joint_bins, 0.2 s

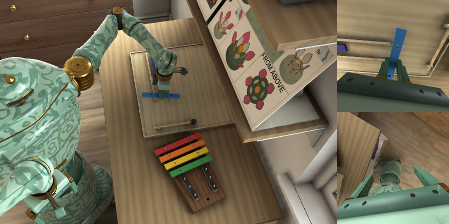R joints 134 38 -87 112 -103 125 -146, 417 -140 291, 0 0 -100, 0 -100 0, 110. L joints 94 111 -86 125 128 -105 86, 291 487 71, -8 -7 -99, 63 -77 1, 21. Torso joints 218. Base. Camera 867 -207 1206, -35 46 -82, 79 61 0

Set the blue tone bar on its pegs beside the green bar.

128 128 128 128 128 128 128 255 120 111 157 126 147 109 163 0 128 128 128 128
